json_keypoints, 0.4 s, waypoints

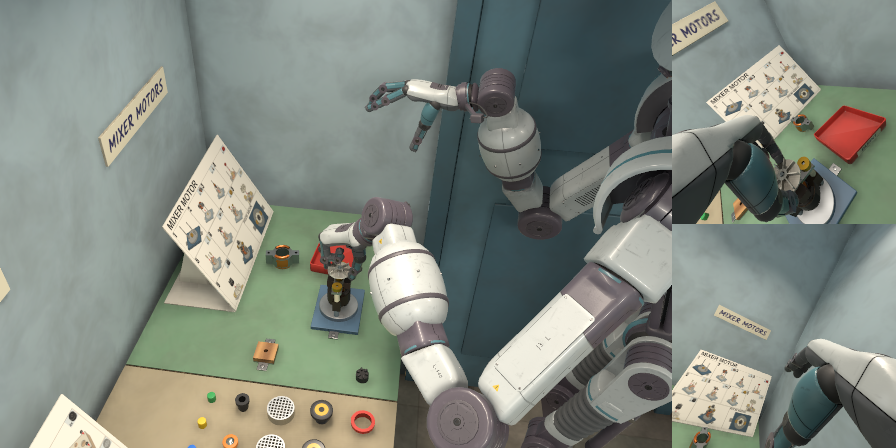R 628 -8 423, 54 21 -81, 82 9 57, 119, tips 21 -14 152, 30 130 154, 6 130 154. L 623 244 151, 2 0 -100, -100 -4 -2, 28, tips 21 -25 153, 22 -92 154, 9 -55 79. Base. Camera 86 1158 1156, 40 -66 -63, -85 -52 1
{"right": {"points": [562.9, -32.9, 520.5, 571.2, -13.6, 383.4, 684.9, -1.7, 462.5], "thumb": [21.3, -13.6, 151.9], "index": [29.9, 129.7, 153.5], "middle": [5.8, 130.4, 154.5]}, "left": {"points": [620.0, 243.9, 271.0, 598.6, 243.5, 150.5, 646.8, 245.2, 151.6], "thumb": [21.2, -25.0, 153.1], "index": [21.7, -92.3, 154.1], "middle": [9.0, -55.2, 79.0]}, "base": [0.0, 0.0, 0.000]}

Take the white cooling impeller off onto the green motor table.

{"right": {"points": [562.5, -33.2, 520.4, 570.8, -13.9, 383.3, 684.5, -2.0, 462.4], "thumb": [21.3, -13.5, 151.9], "index": [30.0, 129.5, 153.6], "middle": [5.7, 130.2, 154.5]}, "left": {"points": [619.3, 243.0, 279.6, 605.6, 242.9, 159.2, 638.5, 244.1, 160.0], "thumb": [23.3, -54.3, 145.5], "index": [25.7, -62.3, 146.1], "middle": [9.0, -55.2, 78.9]}, "base": [0.2, 0.0, 0.000]}
